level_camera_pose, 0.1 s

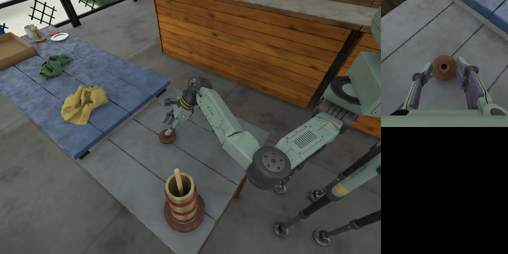R -121 652 539, -57 82 -8, -13 1 99, 54. Base. Camera 736, -3 77 63, 100 4 0
R470663385443582492487501599054 B500500500

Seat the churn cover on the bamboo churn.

R468665384443582492487501599054
